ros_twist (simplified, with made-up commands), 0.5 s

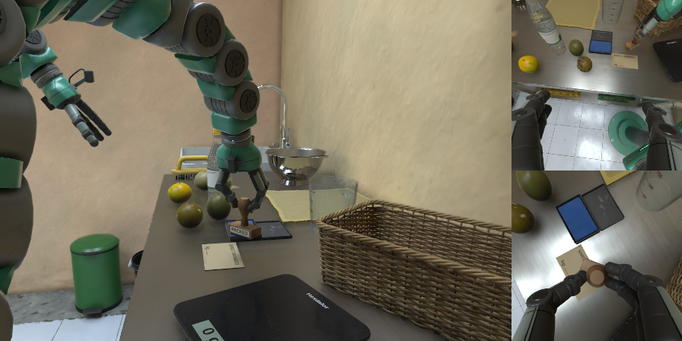R 594 8 130, 29 18 -94, 52 -85 0, 22, tips 0 -21 145, 12 19 147, -12 18 146. L 397 300 263, 51 -27 -82, -48 -88 -1, 126, tips 0 75 145, 12 -74 147, -12 -74 147. Camera 85 -568 350, 67 71 -19, 73 -68 1

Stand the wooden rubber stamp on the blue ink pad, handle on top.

right_twist: {linear: {x: 0.087, y: 0.108, z: 0.009}, angular: {x: -0.01, y: -0.01, z: -0.71}}
right_gripper: {position: 0.007}
right_thumb: {thumb_x: 0.000, thumb_y: 0.000, thumb_z: 0.000}
right_index: {index_x: 0.000, index_y: 0.000, index_z: 0.000}
right_middle: {middle_x: 0.000, middle_y: 0.000, middle_z: 0.000}
left_twist: {linear: {x: 0.000, y: 0.000, z: 0.000}, angular: {x: 0.00, y: 0.00, z: 0.00}}
left_gripper: {position: 0.126}
left_thumb: {thumb_x: 0.000, thumb_y: 0.000, thumb_z: 0.000}
left_index: {index_x: 0.000, index_y: 0.000, index_z: 0.000}
left_middle: {middle_x: 0.000, middle_y: 0.000, middle_z: 0.000}
